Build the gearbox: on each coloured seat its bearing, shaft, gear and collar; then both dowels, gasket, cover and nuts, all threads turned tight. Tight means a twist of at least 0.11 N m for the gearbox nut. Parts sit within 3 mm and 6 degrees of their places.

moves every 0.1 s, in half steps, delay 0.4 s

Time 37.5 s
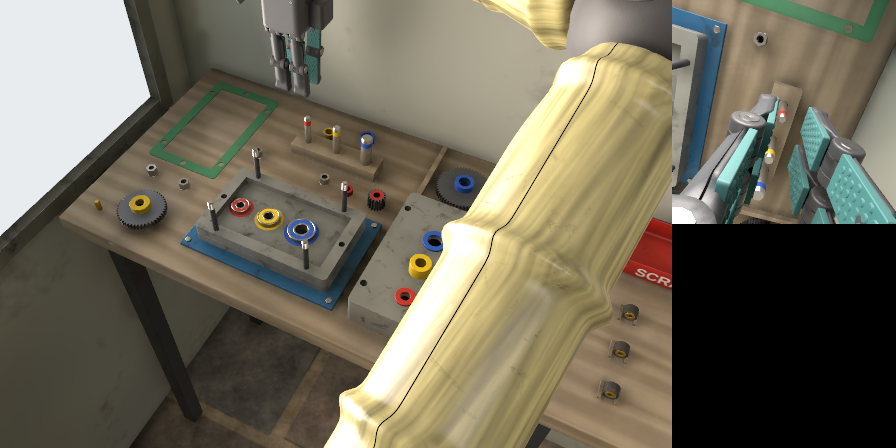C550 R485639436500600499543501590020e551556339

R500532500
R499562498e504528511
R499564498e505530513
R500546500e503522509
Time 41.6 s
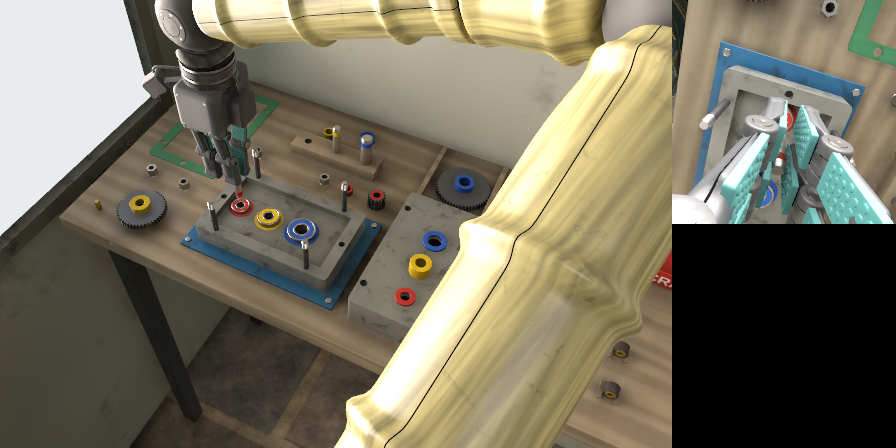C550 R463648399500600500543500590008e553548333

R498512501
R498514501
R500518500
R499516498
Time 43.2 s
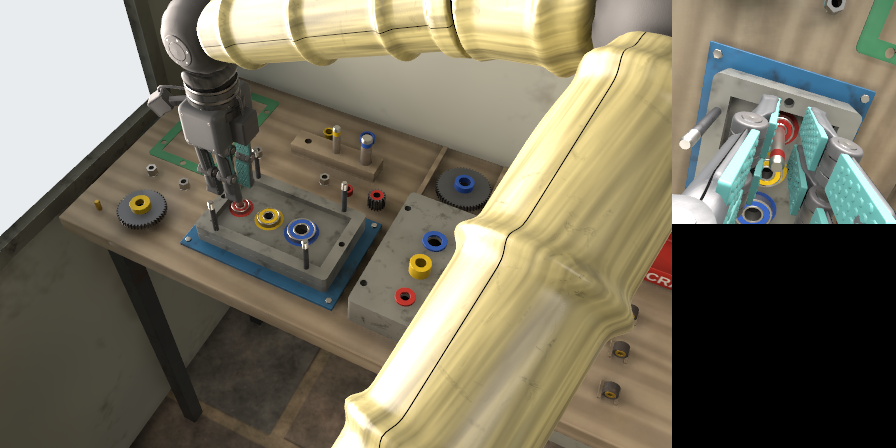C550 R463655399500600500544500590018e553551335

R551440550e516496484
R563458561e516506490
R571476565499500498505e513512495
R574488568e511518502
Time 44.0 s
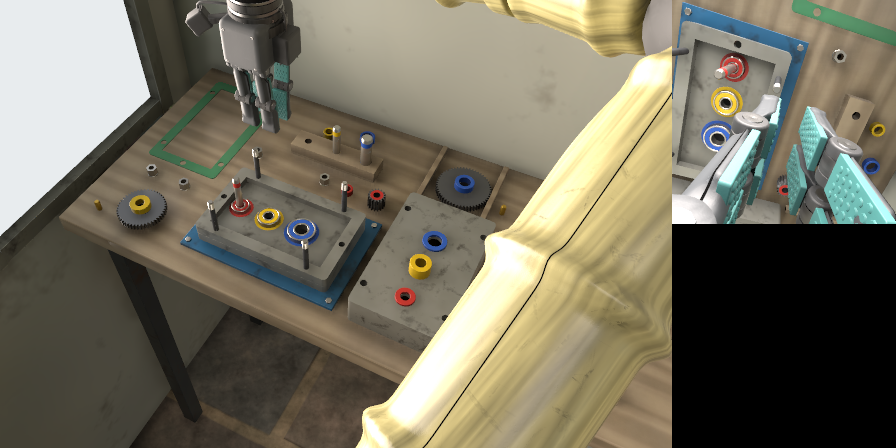C550 R478634413500600500543500590019e558548328

R525532523
R510532509
R501524502
R497514499e505512502
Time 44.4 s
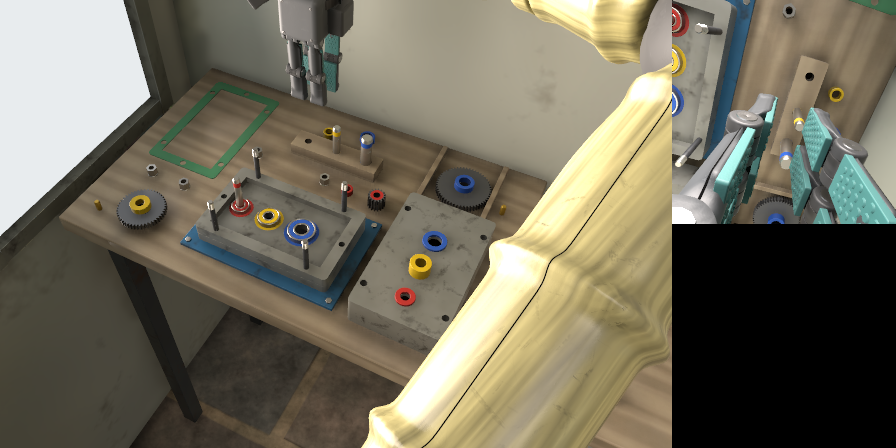C550 R494635428500600500543500590022e560554331

Re504508501
R500500500
hold
hold
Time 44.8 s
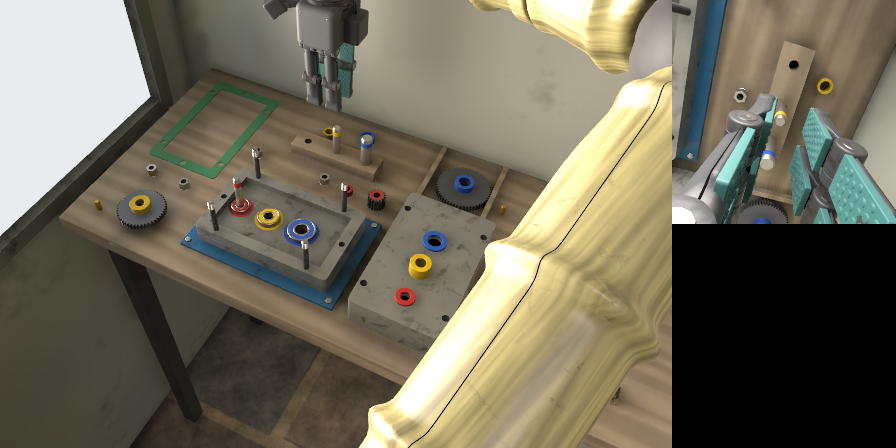C550 R496641430500600500543500590022e560557332

hold
hold
hold
hold
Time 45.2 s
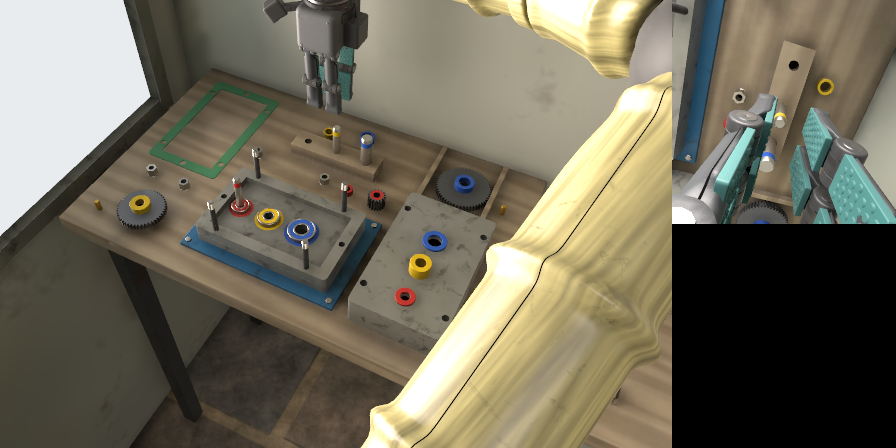C550 R496642430500600500543500590022e560557332

R500530500
R500558500499500503500
R498562501
R500546500e503524509
R499534498e504520507
R499534498e503516508
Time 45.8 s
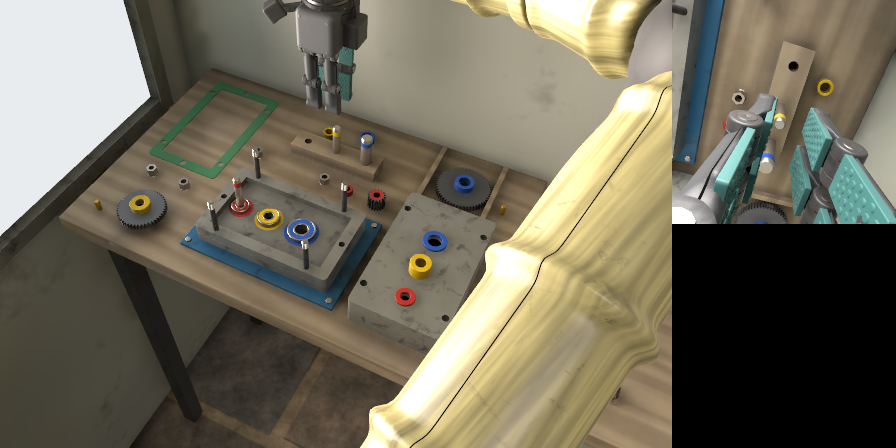C550 R496646430500600500543500590022e560559333

R500528500e500512506
R498518501e499508504
Re501504502
R499500498
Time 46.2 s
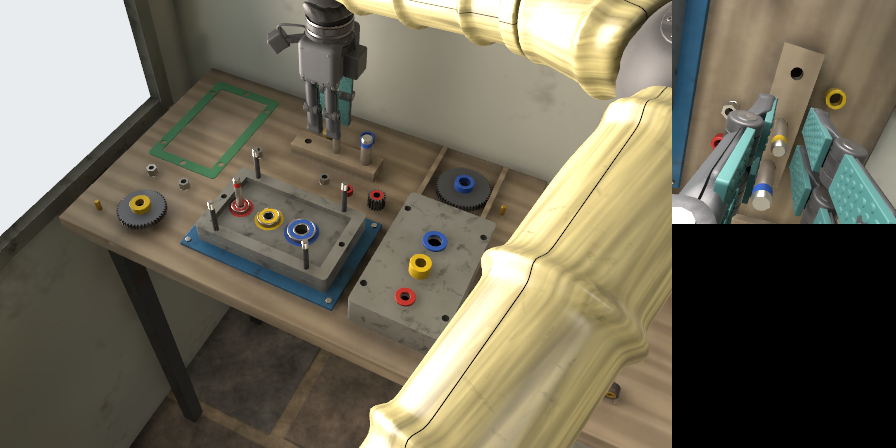C550 R496655430499600500543501590022e561563335

hold
R500500500500500500477
hold
hold
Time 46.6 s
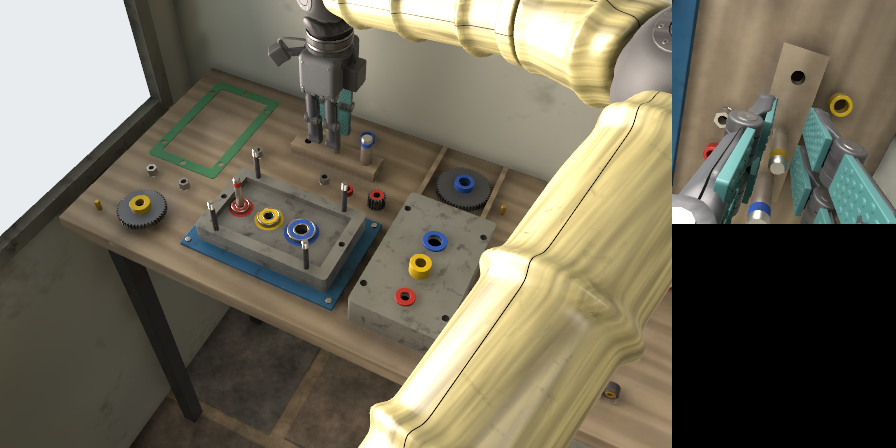C550 R496659430499600500543501590022e561565336

hold
hold
hold
R497480499
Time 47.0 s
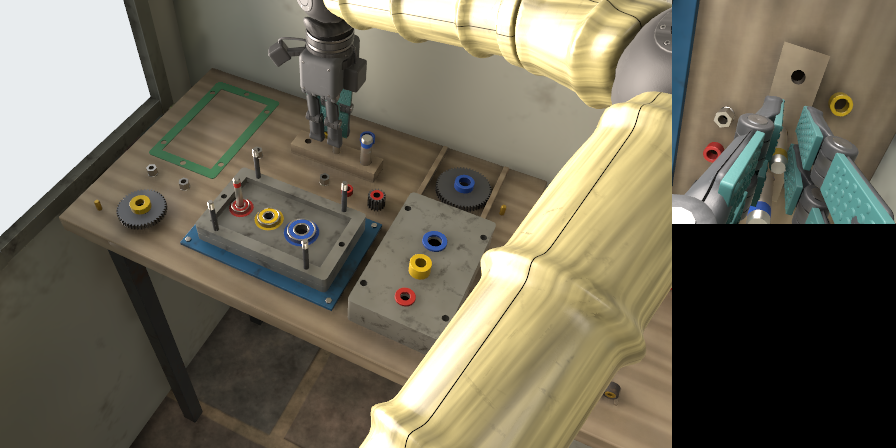C550 R496659430499600500543501590011e561565336

R497460497
R490436484
R479424469e504462475
R464432445e507462470
R451452426e509464470
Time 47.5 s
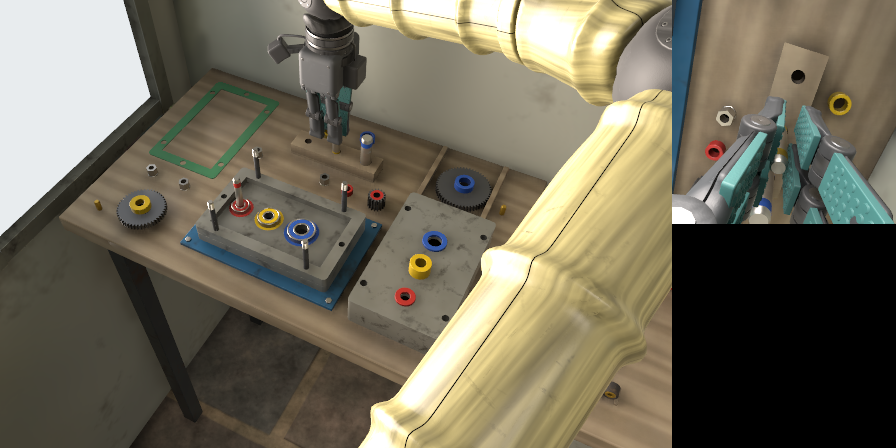C550 R496656430499600500543501590010e561564335

R445474413e507468472
R441490408e505472477
R441504408e502480482
R446510417e500484487
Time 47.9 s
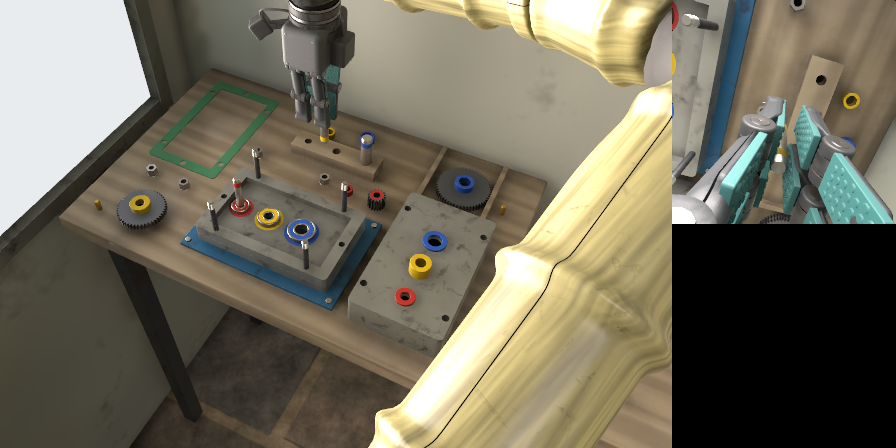C550 R491643421499600500544500590010e562556330

R458520434e498492494
R470524455e496498501
R483528476e498506507
R495526491e499510509
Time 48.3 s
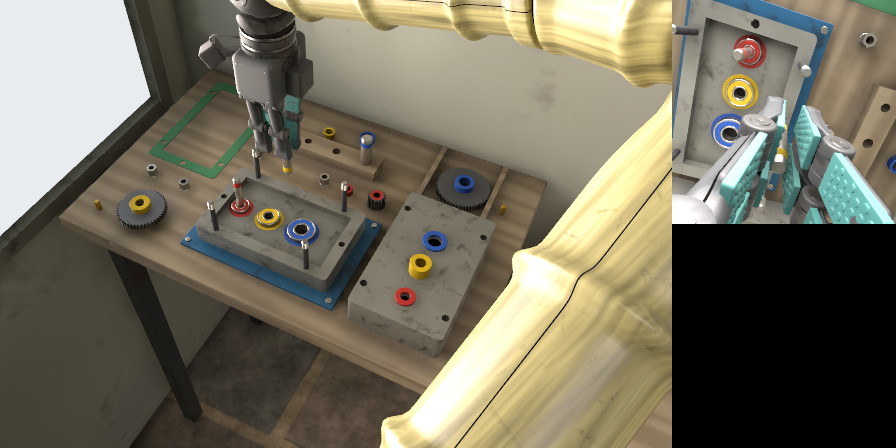C550 R478641402500600500543500590010e563550325

R499516498500500500500
hold
hold
hold
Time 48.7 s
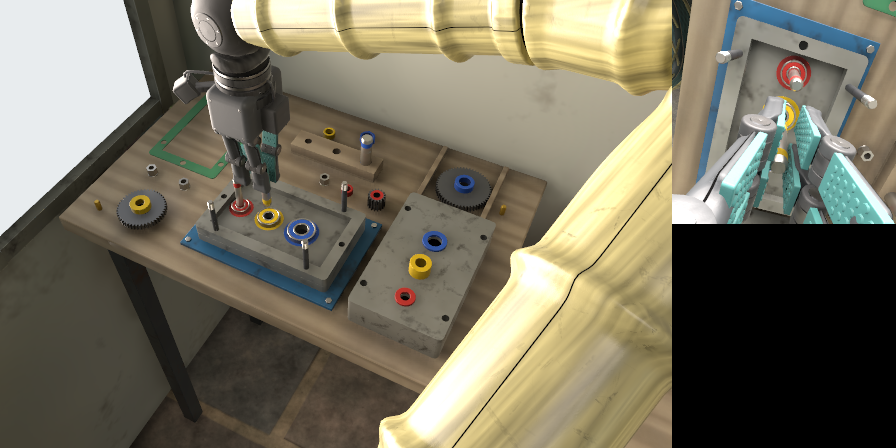C550 R473647394499600500543501590010e563549325

R499510503
R499518503
R498518501
R499512498
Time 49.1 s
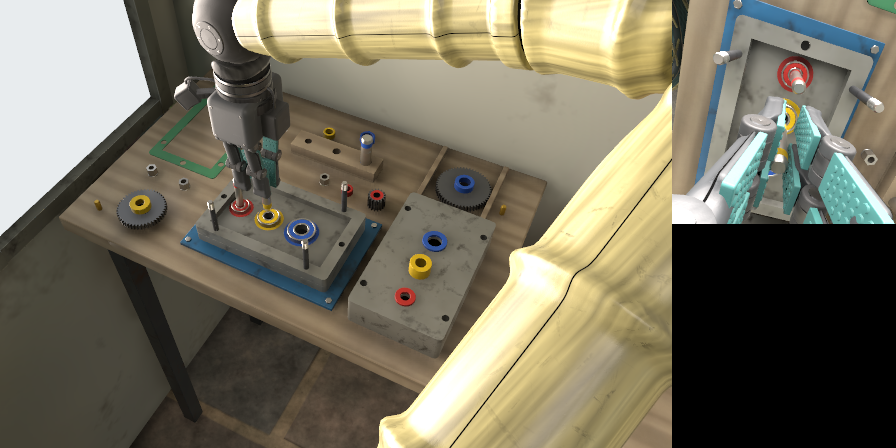C550 R473648394500600500543500590010e563549325

R499514498
R500516500
R500516500
R500512500e502510506
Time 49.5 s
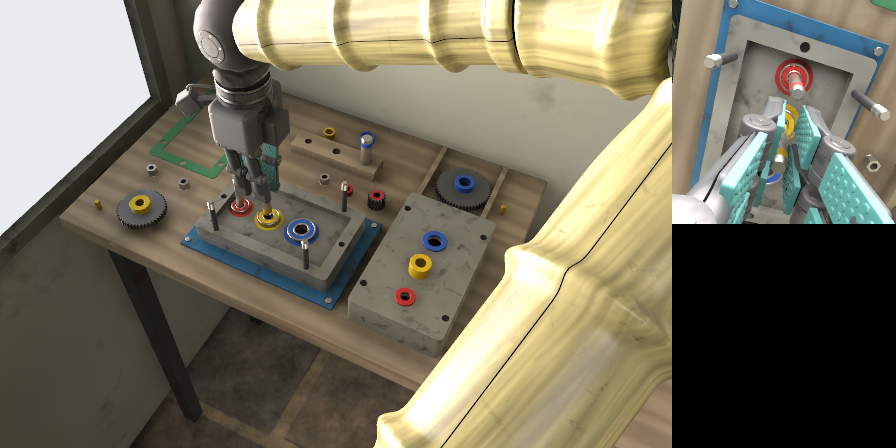C550 R473651394500600500543500590010e562550326

R500506500
hold
hold
R498500501500500500510
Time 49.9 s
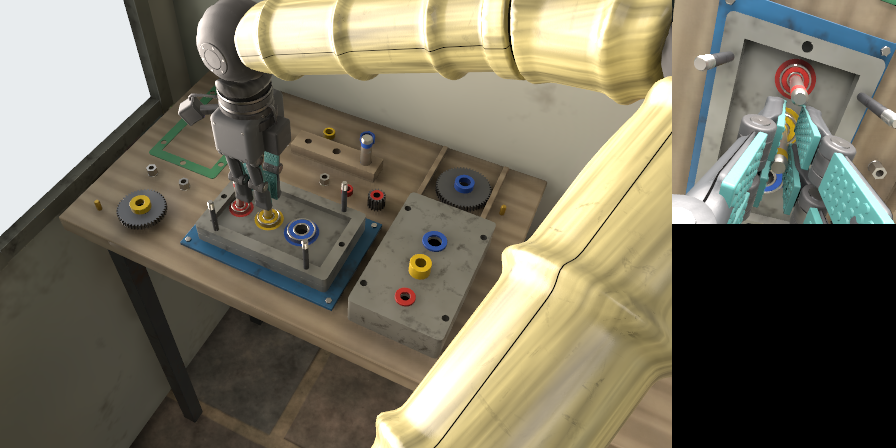C550 R473655394500600500543500590010e562552327

R498496501500500500509
R500482500
R503464501
R509446508e504484482
R518434517e509484478
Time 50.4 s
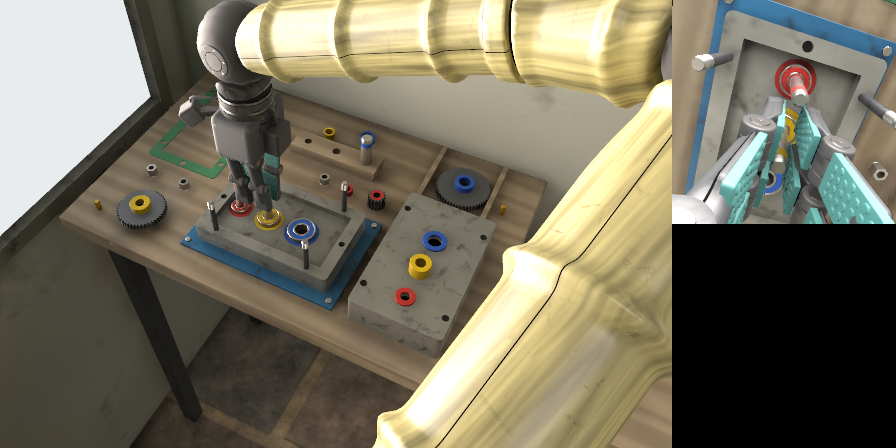C550 R473655394499600500543501590011e562552328

R537436534e512490479
R553444550e513496483
R564464558e514506491
R571478565499500498508e514514497
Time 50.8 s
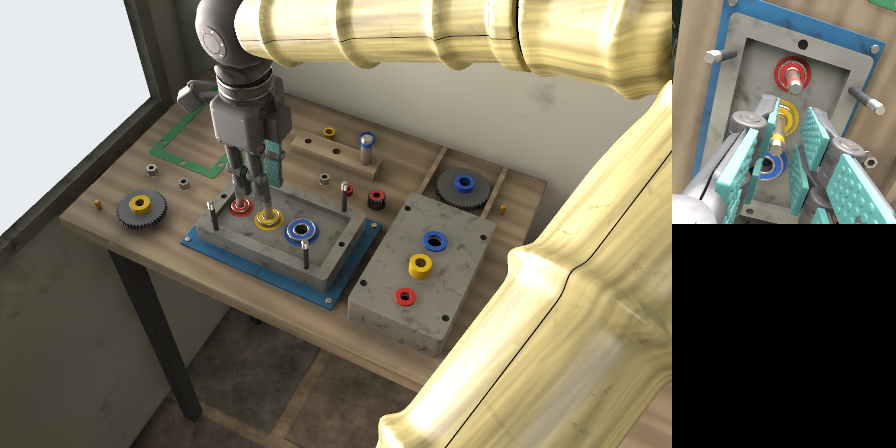C550 R474648395499600500543500590020e563550325

R573492566e510518503
R571498567e506520506
R568504563e505520509
R562510557e504520511
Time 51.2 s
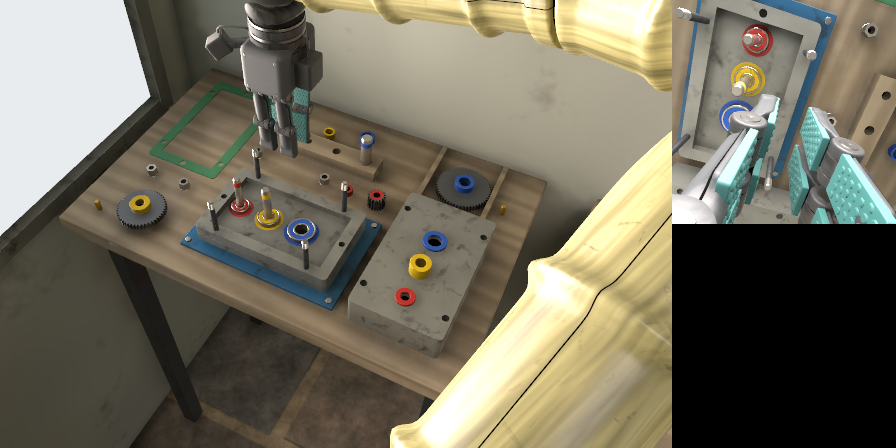C550 R484636404499600500543501590020e566549321

R546518541e503520509
R528524526
R513526513
R501522504
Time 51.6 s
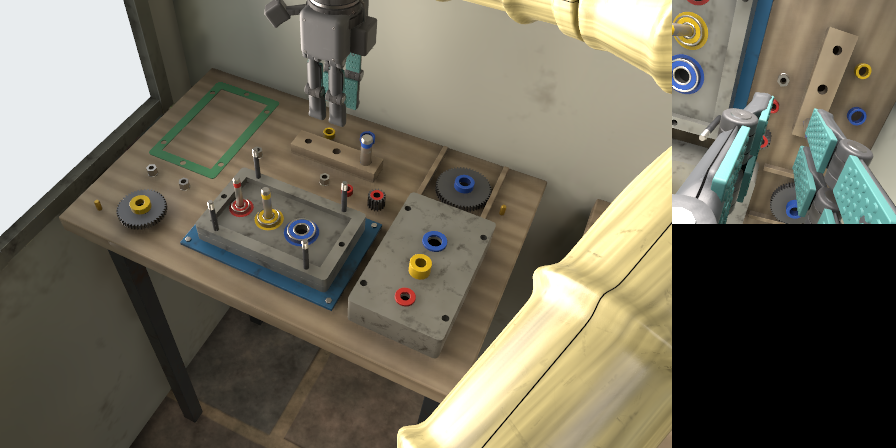C550 R500635418500600499543501590028e568553323

R497514499
hold
hold
R500498500
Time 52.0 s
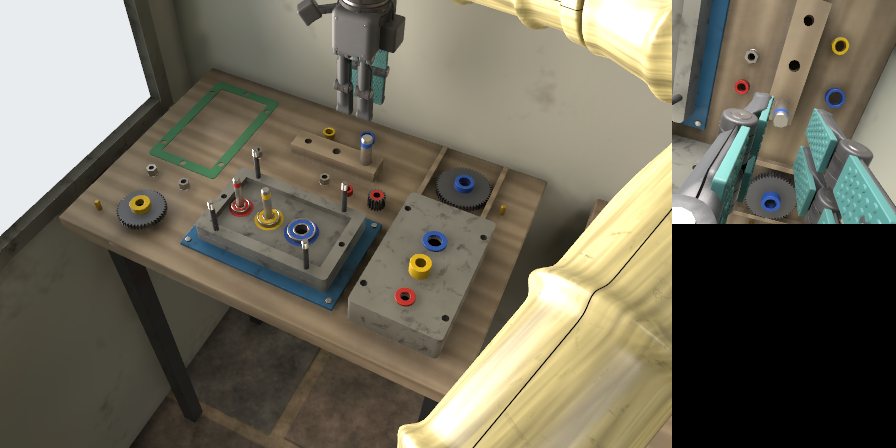C550 R508640425500600499543501590028e568557325

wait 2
R499530498
R499558498e506526511
R500560500
R498544501
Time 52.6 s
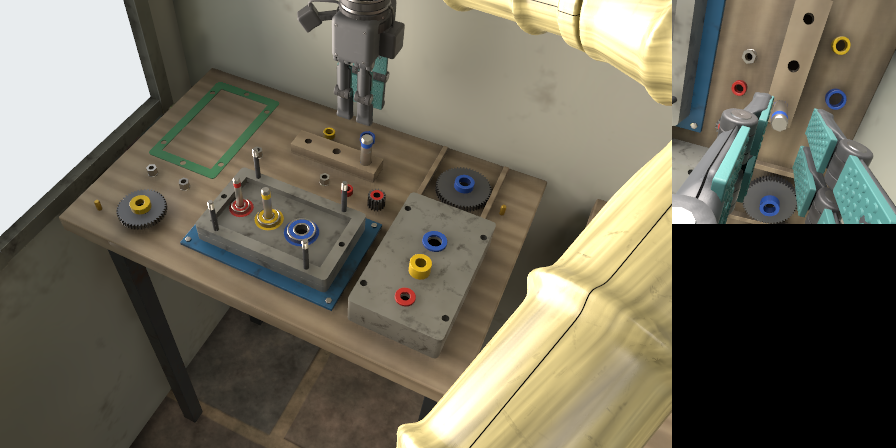C550 R508642425500600500543500590028e568557325

R497536499
R497534499
R500526500
R500518500
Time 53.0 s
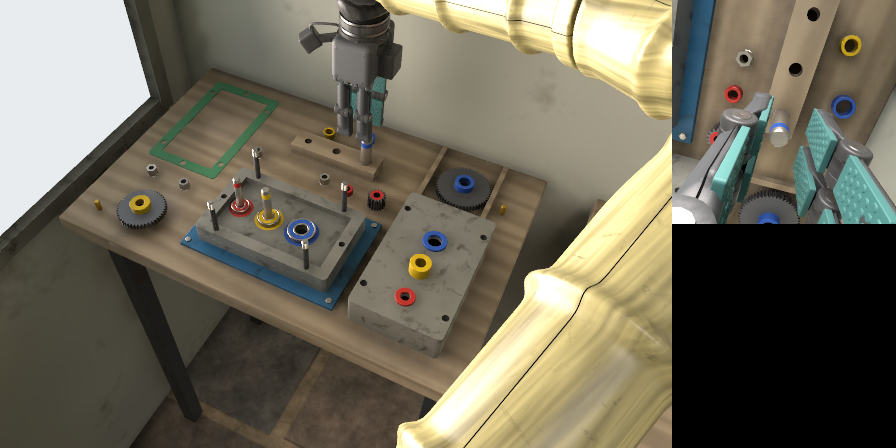C550 R508652425500600499543500590028e568562327

hold
R497500499
R499498498503500501472
hold
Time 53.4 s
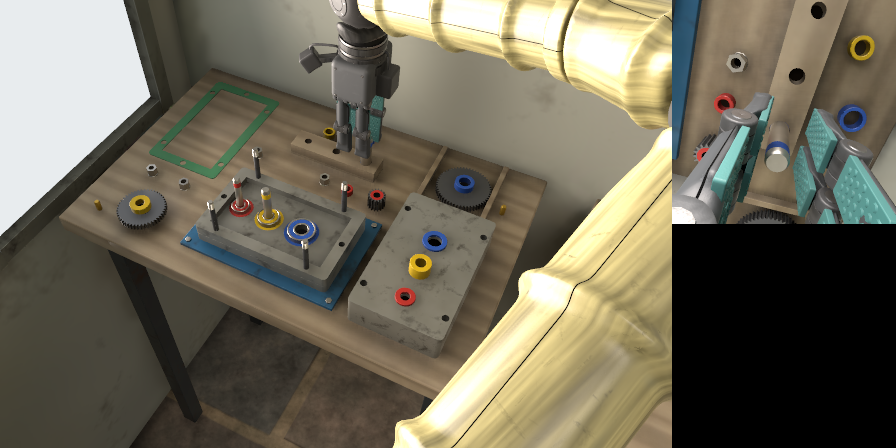C550 R508658425500600499543500590028e568564329

R500500500500500500500
hold
hold
hold
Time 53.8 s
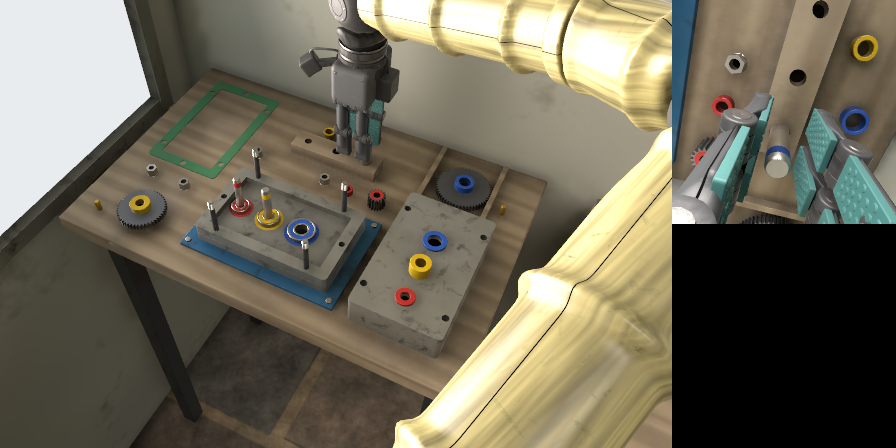C550 R508659424500600501543500590021e569564328

R497480499e504498494
R497460497e503488490
R491436486e502472482
R481422468e504462473
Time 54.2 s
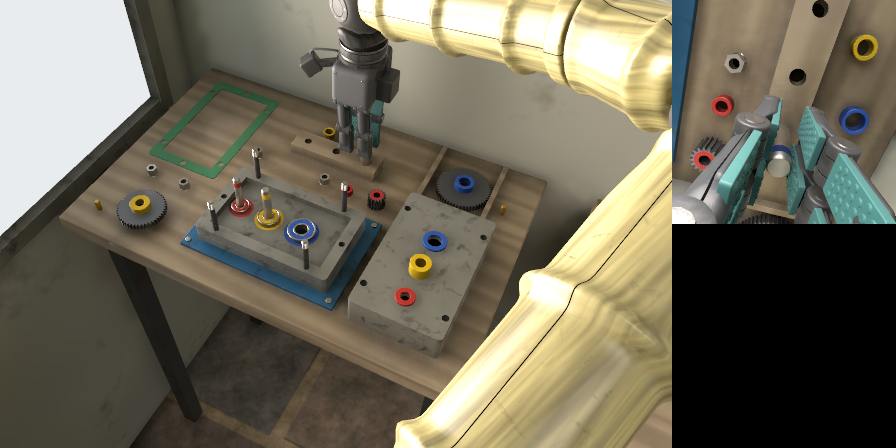C550 R508659425500600500543500590016e568564328

R464430445e509462465
R453452423e509464465
R445476413e510470467
R441492408e509478471
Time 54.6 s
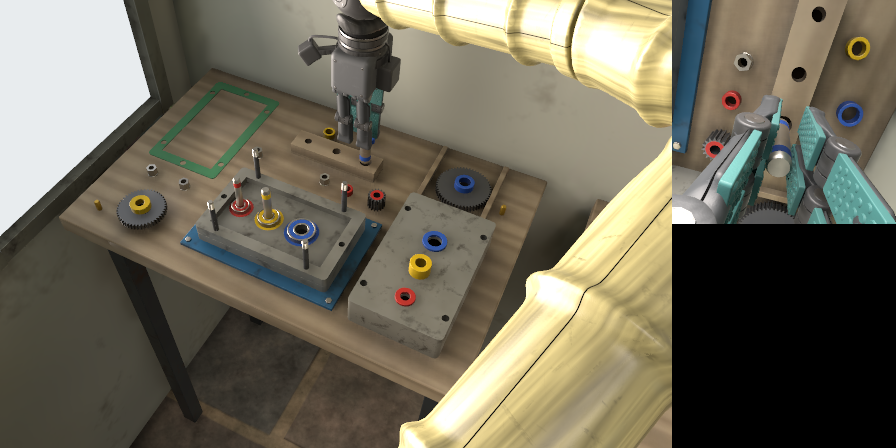C550 R507652423500600500543500590016e569561326

R443504407e507484478
R448510414e505484484
R458518434e502492493
R472526455
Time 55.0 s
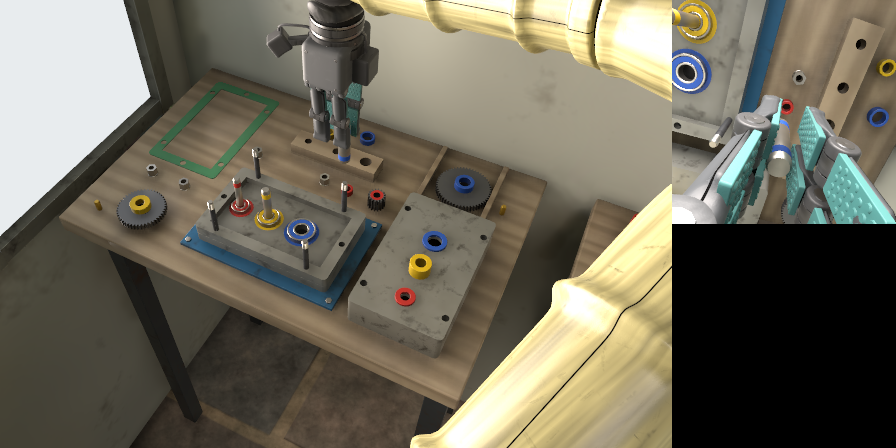C550 R498641409500600501543499590016e571553318

R486528477
R493526492
R497514499
hold
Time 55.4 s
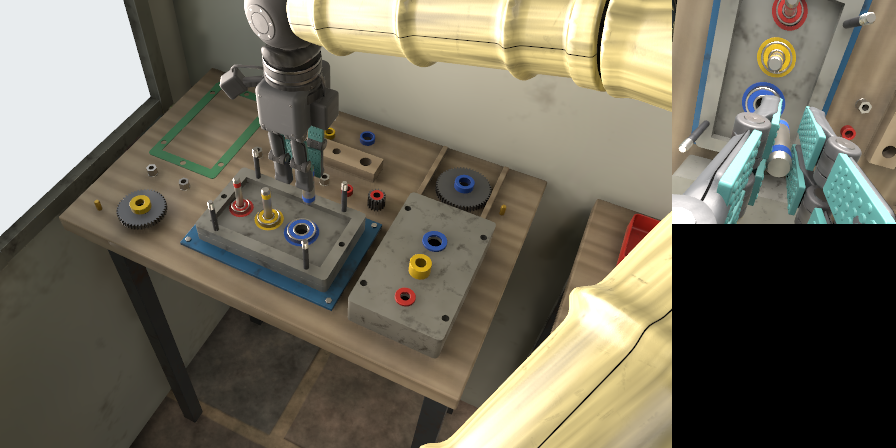C550 R487643391500600501543499590016e572550315

hold
hold
R499510498
R499518498503500501500
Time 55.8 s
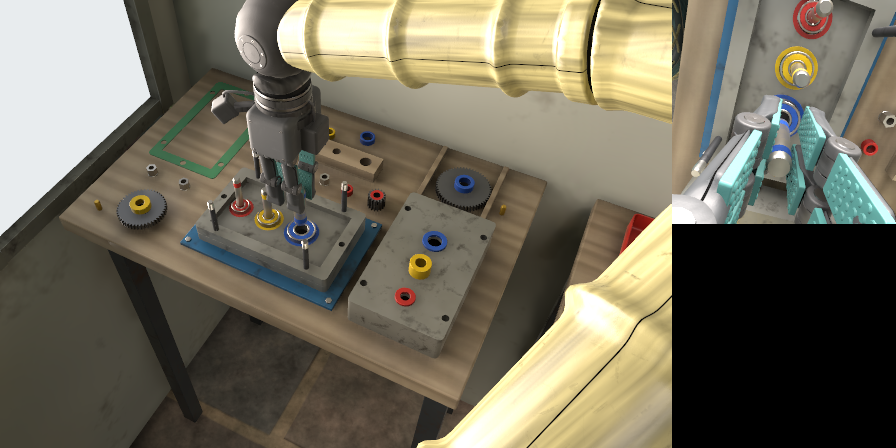C550 R485648388500600500543500590016e572551316

R499518498
R500512500
R500512500
R498516501e504514505
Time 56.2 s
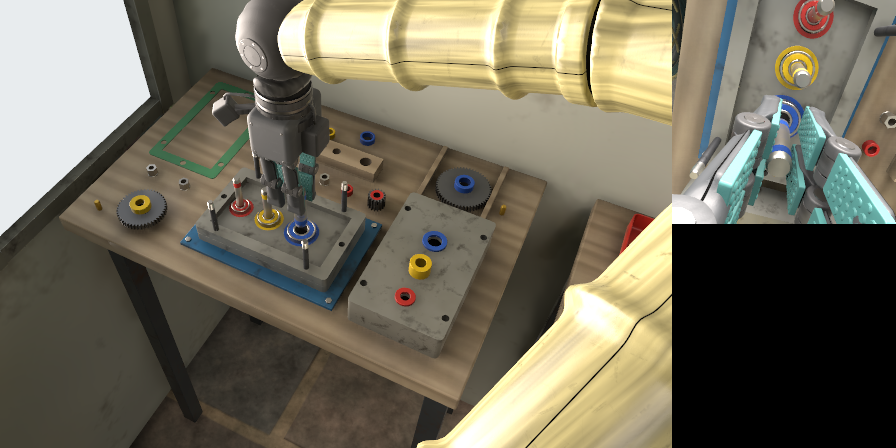C550 R485649388500600500543500590016e572551316

R500516500e504514505
R500512500
R497506499
R497502499
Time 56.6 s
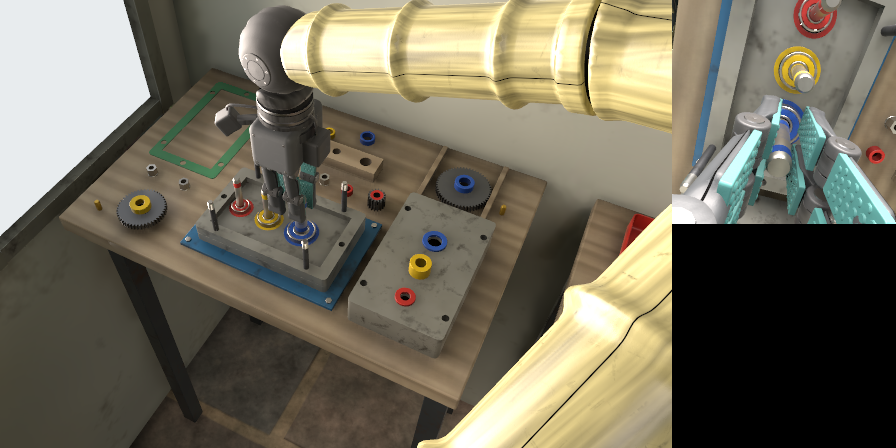C550 R485653388499600501543499590016e573553317

hold
R500502500
R500502500501500502510
R500502500500500500509
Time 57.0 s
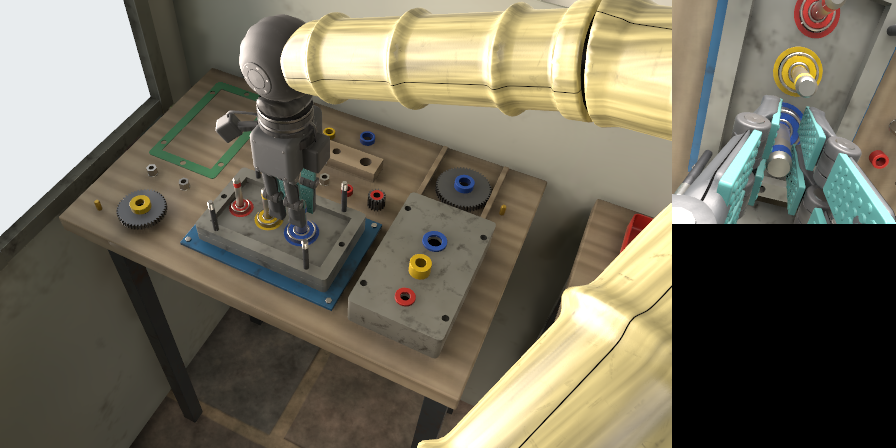C550 R485655388499600501543499590016e573554317

R500496500
R500478500
R503460501
R520440508e511486475
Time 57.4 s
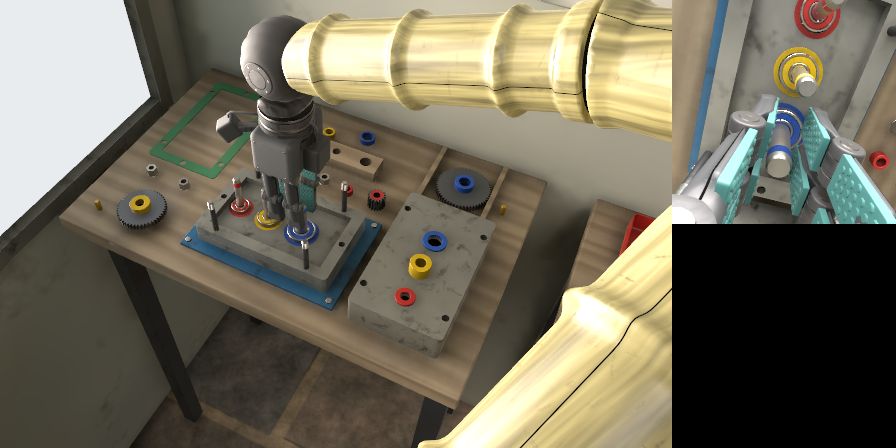C550 R485655388499600501543499590026e573554317

R539432516e520490466
R566444526e527498461
R586462536e530510464
R598484541e532520470
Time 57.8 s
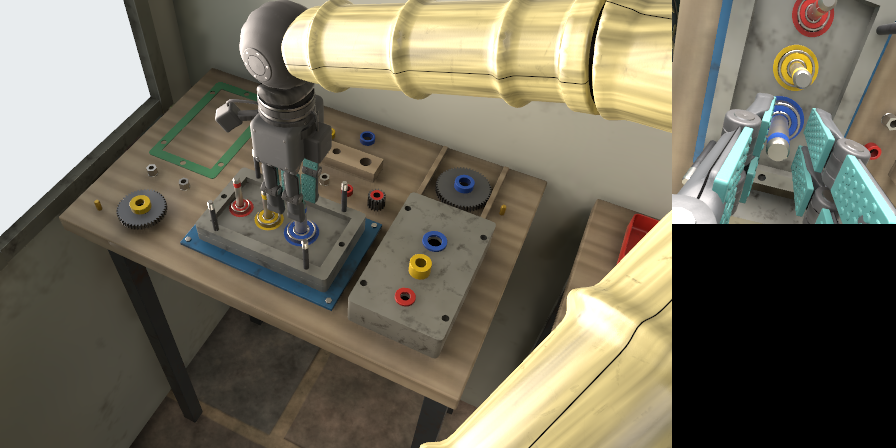C550 R486649388499600501543499590025e573552316

R601498544497500499513e528524478
R601510544e526528483
R601516542e523528486
R601520542e520526489
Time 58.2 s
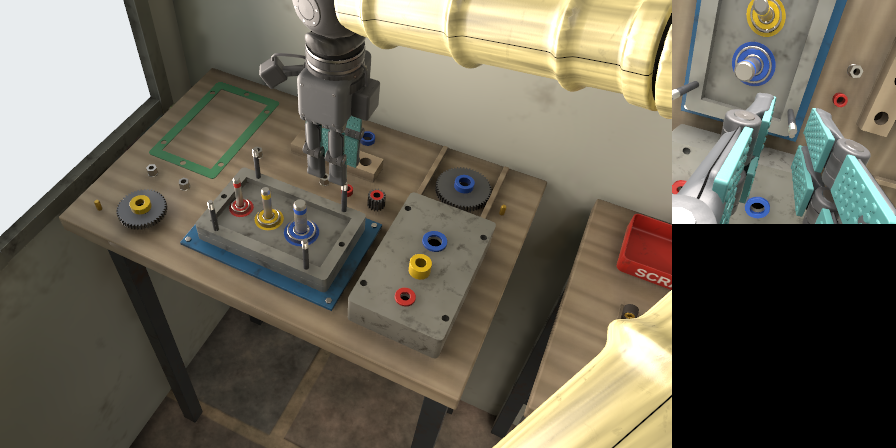C550 R501638395499600501543499590025e578552308

R601524542e516526492
R596528539e514528497
R586532536e510526503
R564534527e506522506
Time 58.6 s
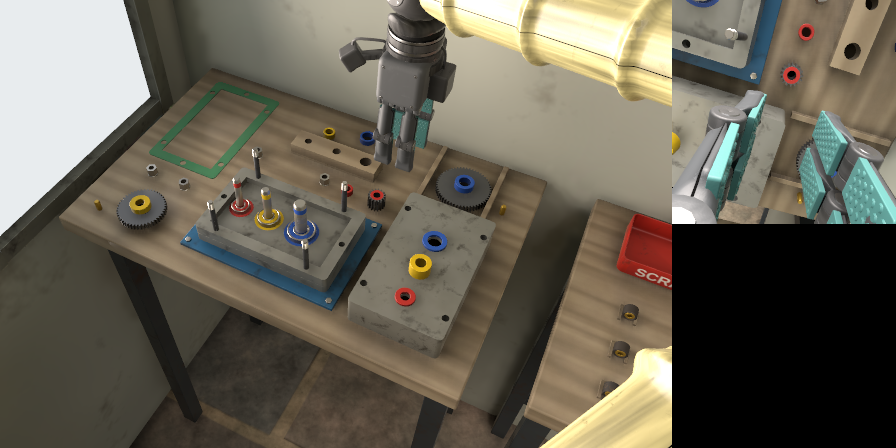C550 R526641405499600500543501590038e585560303

R542538517e504520507
R518532509501500497500e503516508
R503526503
R497514499
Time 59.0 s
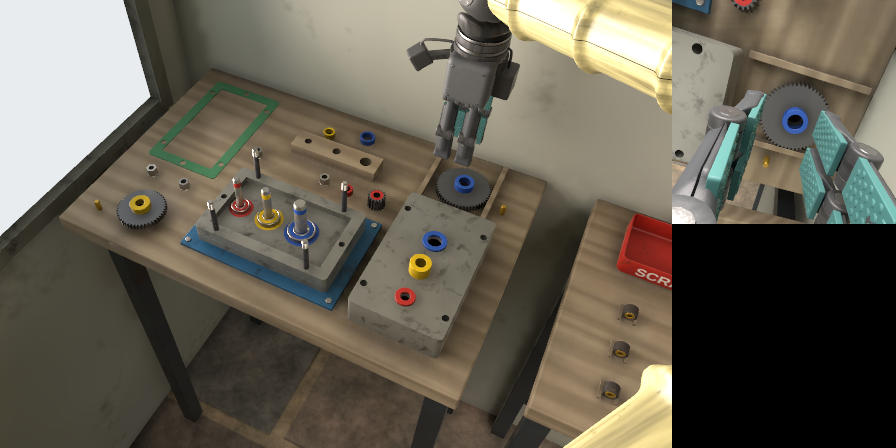C550 R543647412499600500543501590038e587564303

R497504499
hold
hold
hold
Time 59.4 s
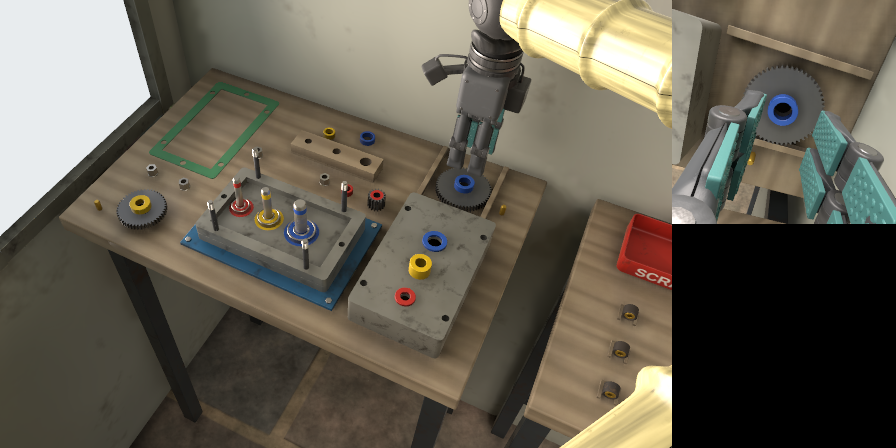C550 R547653413500600500543500590038e588568304

hold
hold
R498498501
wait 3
R499530498
R499558498497502499500
R499560498
R498542501500500500500e503520508
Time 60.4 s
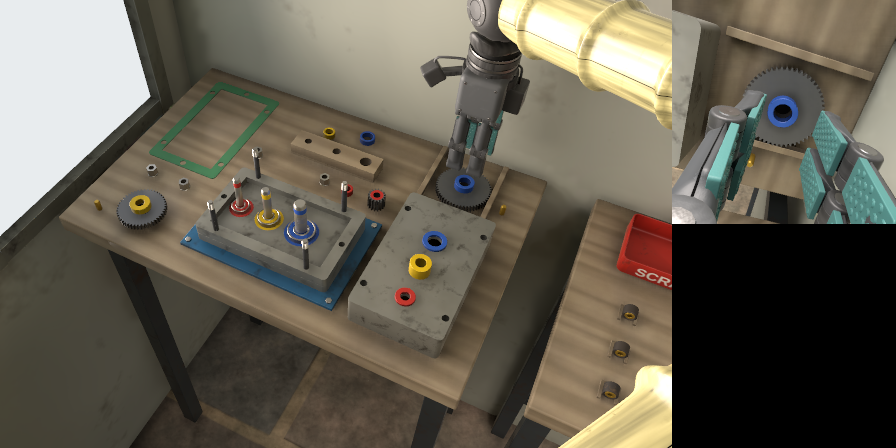C550 R547653413500600500543500590038e588568304

R497524499
R499514498
R500506500
hold
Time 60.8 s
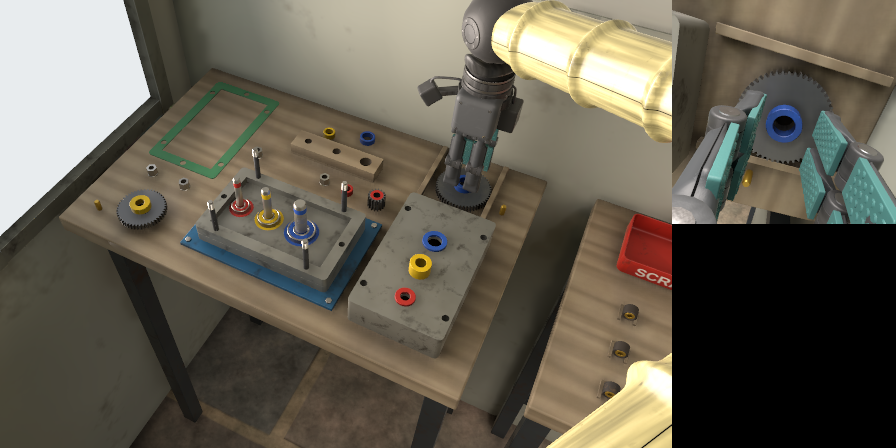C550 R547664413500600499544501590038e588571307

R497498499500500500462
hold
hold
R500500500
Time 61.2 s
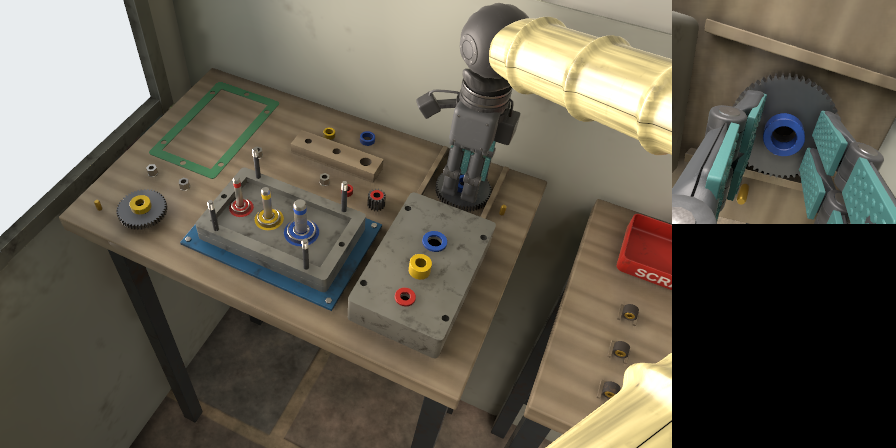C550 R547667413500600499544501590038e588572307

hold
hold
R498480501
R496458499
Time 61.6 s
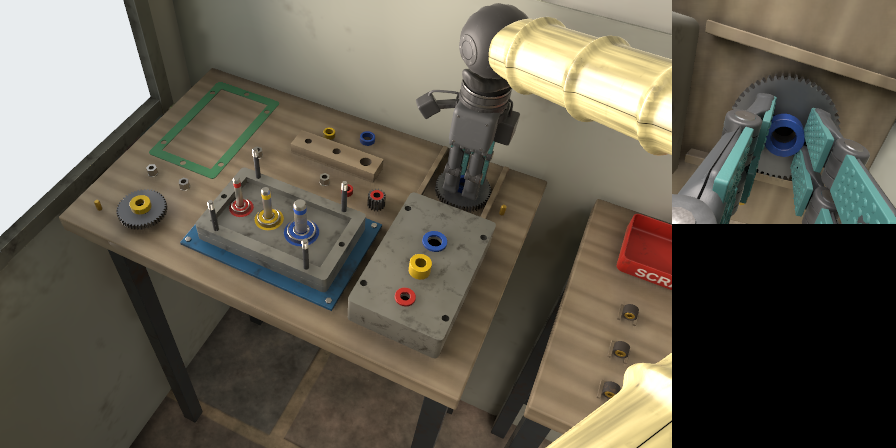C550 R547667413500600499544501590024e588572307

R483432493e499474485
R465416484e499470484
R443414475e493462485
R425426466e490460489
R411440461e486464496
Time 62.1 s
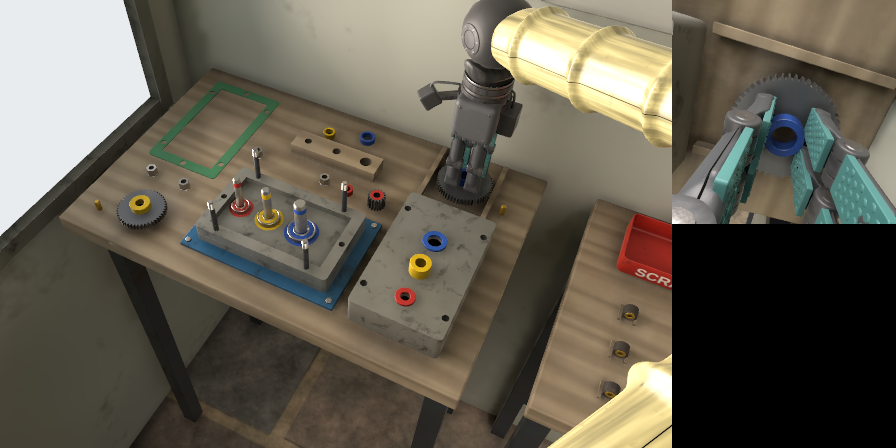C550 R546660412500600499544501590024e588569305

R404450459500500500500e482464502
R400462456e480466505
R398470454e478468510
R396474455e475470515
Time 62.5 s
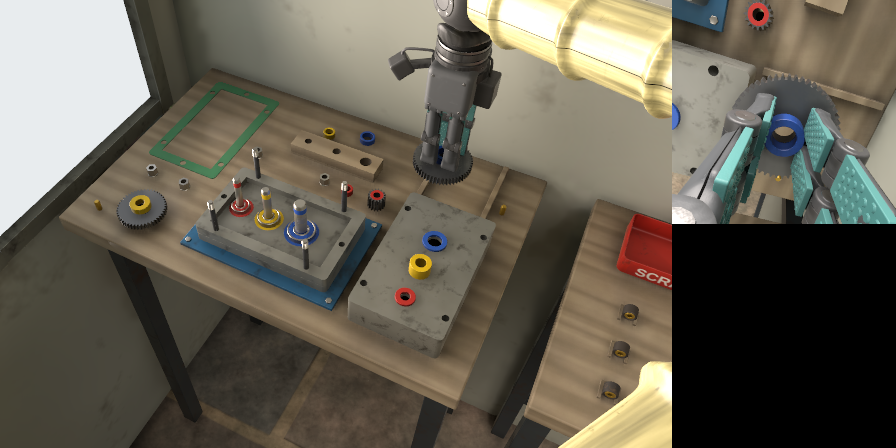C550 R534645407500600500544500590024e587563303

R396478455e470468519
R398484454e469470521
R405492456
R425504466
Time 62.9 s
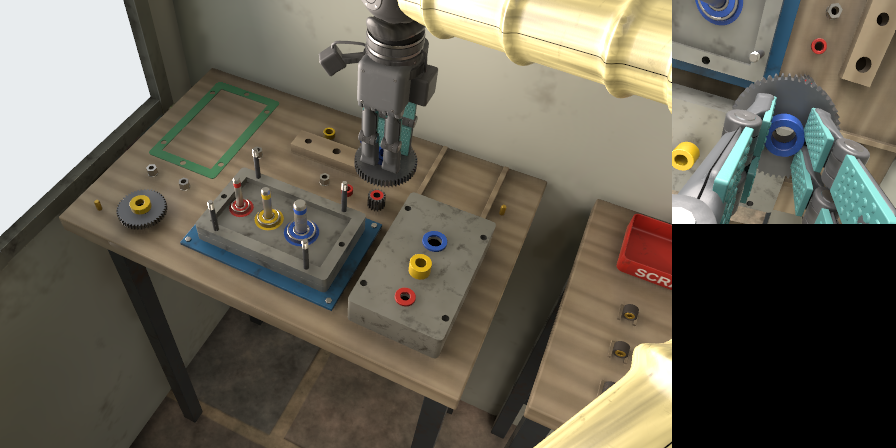C550 R513638398501600500544500590024e583556304

R451516479
R475524489
R490524497
R497514499
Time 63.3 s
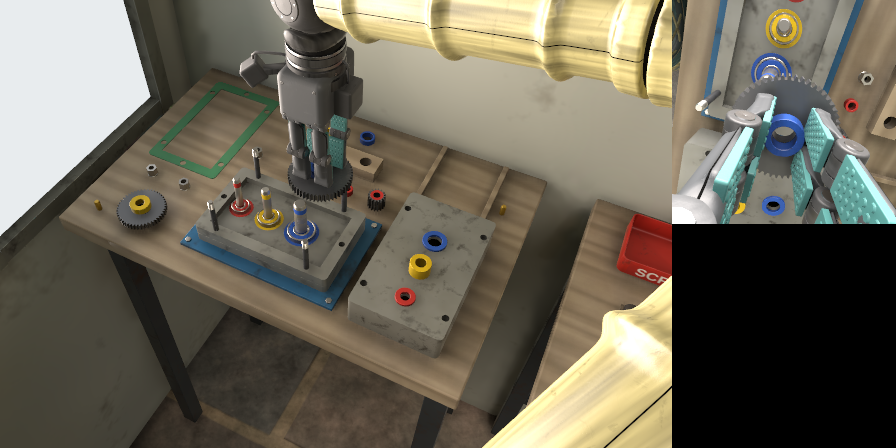C550 R492636389501600500544500590024e577549308

hold
hold
hold
R497506499e505510502
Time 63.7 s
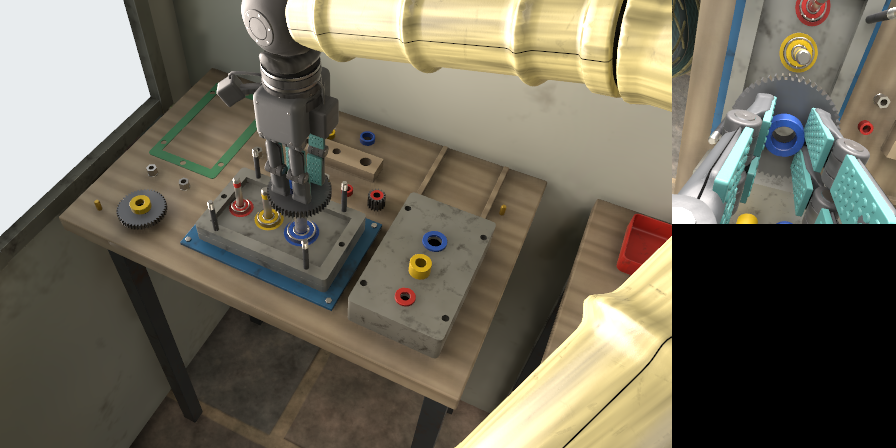C550 R488641387500600499544501590024e574548311

R497514499503500501500
R500514500
R500508500
R497508499
R497510499
